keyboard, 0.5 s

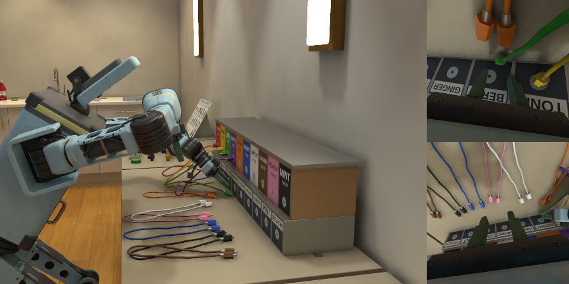R -119 327 1453, 26 96 6, -21 -1 98, 38. L 53 501 1716, 71 69 -11, 15 0 99, 38. Base. Camera 557, 0 19 98, 100 1 0

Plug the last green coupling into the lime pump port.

L> a2 f18 i1 q2 j5
